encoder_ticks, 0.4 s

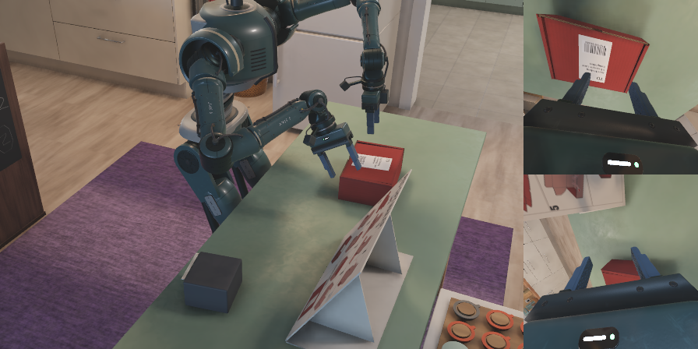R joints 46 53 -50 124 43 -90 -38, 472 -235 953, 51 -4 -86, -86 -7 -51, 70. L joints 114 12 -123 93 108 -61 75, 478 31 967, 11 0 -99, -7 100 -1, 69. Torso joints 412. Base. Camera 842 -1604 1812, -35 77 -53, 91 42 0
2576,2653,1474,3461,2541,1019,1616,70,3345,2180,644,3101,3279,1355,2905,69,412,0,0,2048

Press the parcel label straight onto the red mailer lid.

2576,2653,1474,3460,2540,1019,1616,70,3375,2228,649,3115,3277,1333,2873,70,412,0,0,2048
